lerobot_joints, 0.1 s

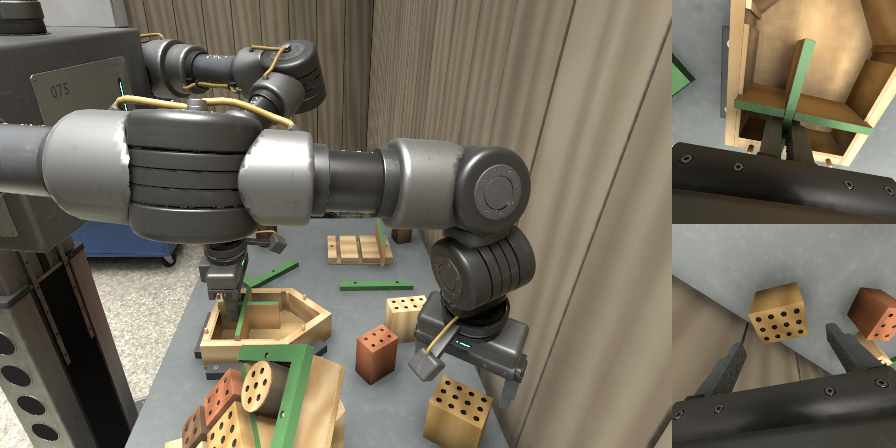R joints 94 13 -109 38 -70 23 56, 714 -225 968, 11 20 -97, -90 45 -1, 95. L joints 94 -15 -110 105 -68 -2 38, 349 -65 896, 0 0 -100, 15 -99 0, 7. Torso joints 767. Base. Camera 590 -610 1392, -10 87 -48, 99 12 1
{"right_j1.pos": 93.7, "right_j2.pos": 13.3, "right_j3.pos": -108.5, "right_j4.pos": 38.3, "right_j5.pos": -70.3, "right_j6.pos": 23.3, "right_j7.pos": 55.9, "right_grip.pos": 86, "left_j1.pos": 94.3, "left_j2.pos": -14.7, "left_j3.pos": -110.4, "left_j4.pos": 105.2, "left_j5.pos": -68.5, "left_j6.pos": -1.6, "left_j7.pos": 37.7, "left_grip.pos": 6, "t1.pos": 767.1, "forward.pos": 0.0, "left.pos": 0.0, "turn_left.pos": 0.0}

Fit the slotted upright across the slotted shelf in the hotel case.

{"right_j1.pos": 93.7, "right_j2.pos": 13.2, "right_j3.pos": -108.6, "right_j4.pos": 38.2, "right_j5.pos": -70.3, "right_j6.pos": 23.4, "right_j7.pos": 55.8, "right_grip.pos": 86, "left_j1.pos": 94.2, "left_j2.pos": -14.8, "left_j3.pos": -110.5, "left_j4.pos": 105.0, "left_j5.pos": -68.5, "left_j6.pos": -1.7, "left_j7.pos": 37.5, "left_grip.pos": 18, "t1.pos": 767.0, "forward.pos": 0.2, "left.pos": 0.0, "turn_left.pos": 0.0}
